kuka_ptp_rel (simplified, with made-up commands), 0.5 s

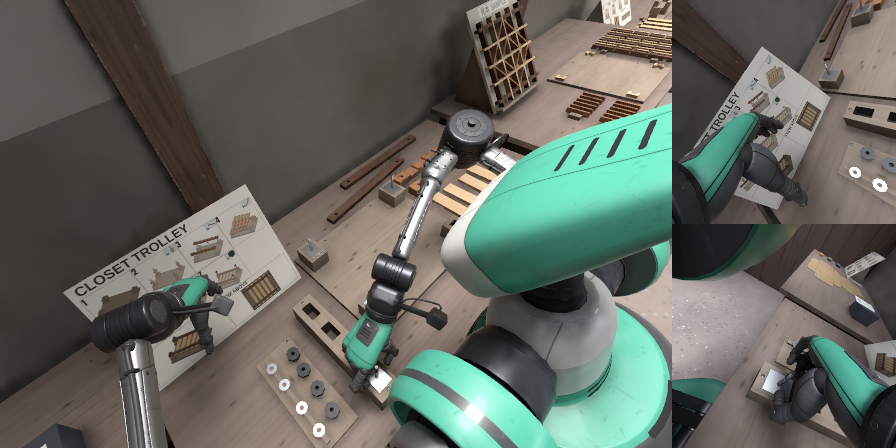R joints 122 8 -101 119 97 -36 24, 247 182 89, -20 0 -98, 1 100 0, 27, tips 16 18 106, 16 76 107, 6 44 74, -10 40 66, -22 39 60. L joints -24 95 60 106 107 -72 -13, 509 351 219, 0 1 -100, -82 57 0, 96, tips 15 12 123, 21 -106 124, 4 -106 125, -13 -107 122, -28 -104 102. Torso joints 138. Base. Camera 106 337 758, 54 -41 -73, -69 -72 -10

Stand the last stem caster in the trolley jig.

R: PTP_REL {A1 -0.19, A2 -0.07, A3 -0.20, A4 -0.11, A5 -0.22, A6 0.13, A7 -0.03}
R: GRIP(26.8)
L: PTP_REL {A1 -0.04, A2 0.07, A3 -0.03, A4 -0.07, A5 0.03, A6 0.05, A7 -0.02}
